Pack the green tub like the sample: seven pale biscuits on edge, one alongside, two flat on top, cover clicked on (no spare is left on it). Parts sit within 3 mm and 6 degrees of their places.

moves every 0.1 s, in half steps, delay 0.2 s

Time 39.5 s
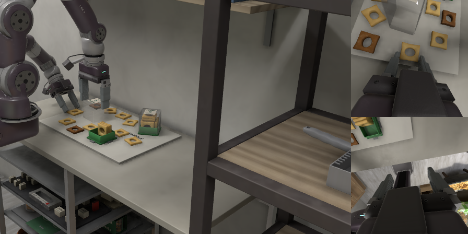C523 R440640608500600499575500434094e410529575 L396693726553573457437500422052e348611697

L508402476506502501500
L519400456516504501500
L534420427534506496500
L544444405550512493500
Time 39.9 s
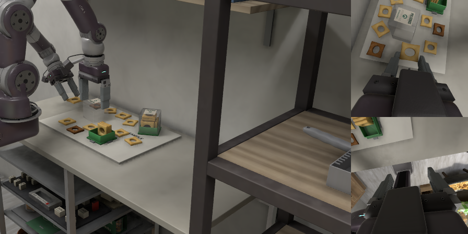C523 R440640609500600499575499434094e410529575 L397677724553574458437502422052e349591696

L545466395561522502500
L543478395569530510500
L535488400570540518500
L529494410568546527500
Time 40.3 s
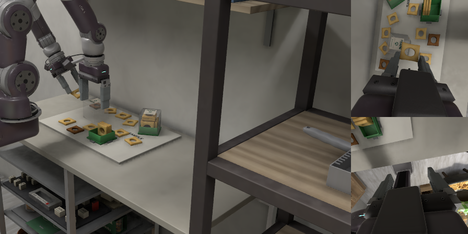C523 R440640608500600499575499434094e410529575 L405664706552583481431528433052e355561680

L528500418562550532500
L527506422558552532500
L529512424558552530500
Re500502500 L531516423559554526500e565512418
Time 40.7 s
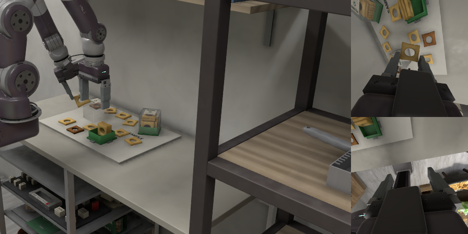C523 R440640608500600499575500434094e410529575 L413663686535593512410537478052e366549657

L534520425558556518500
L540524424558556508500
L538526428551552499500
L533526435542546495500
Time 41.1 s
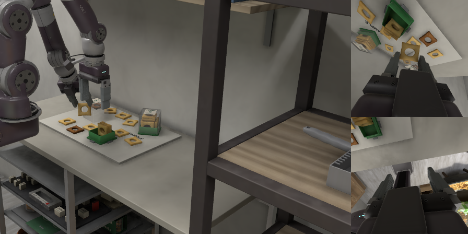C523 R440640608500600499575500434094e410529575 L419666670528587541406516529052e379552639

L524522453530536495500
L515516469520524497500
L505510485510512498500
L499504496
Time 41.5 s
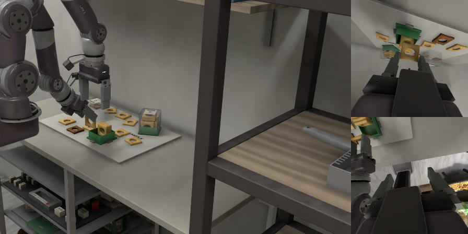C523 R440640608500600499575500434094e410529575 L427672657545571554422502563052e387563624

hold
hold
hold
hold
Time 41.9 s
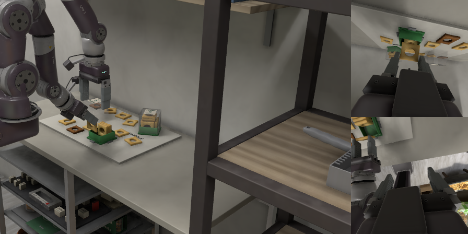C523 R440640608500600499575500434094e410529575 L428673655548568555426499567052e388566622

L496498501
L494498503
hold
hold
hold
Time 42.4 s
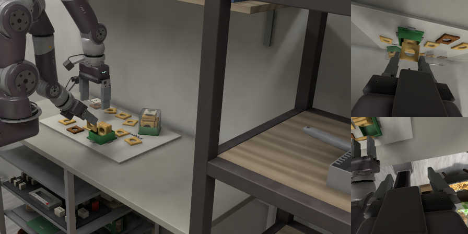C523 R440640608500600499575500434094e410529575 L427673655548569555425500567052e388566623

L508502511500500498500
L520506523499500496500
L526510530497498496500
L526514532497498496500
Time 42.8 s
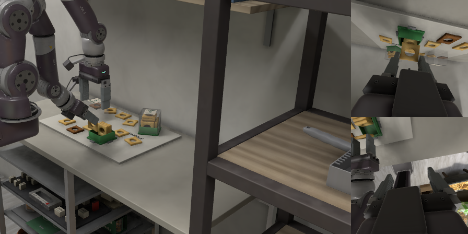C523 R440640608500600499575500434094e410529575 L428674656549568554425500567052e388566624

L518520523499500496500
L508524511
L500524502
L498522500
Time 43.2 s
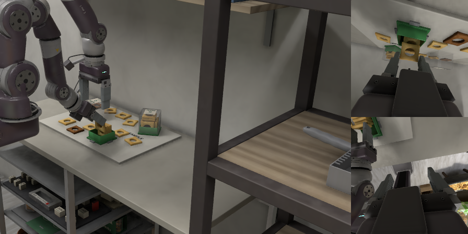C523 R440640608500600499575500434094e410529575 L434678663550568554425503566052e390570629

L496518503
L497514505
L498510502
L498506500
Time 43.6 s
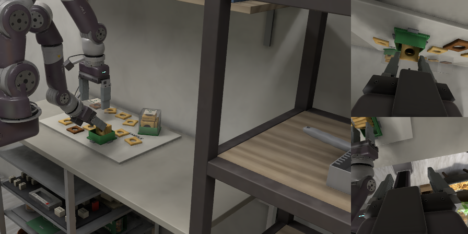C523 R440640608500600499575500434094e410529575 L434683663550568554425503566052e392575630

L498502500
hold
hold
L498500498498500500512
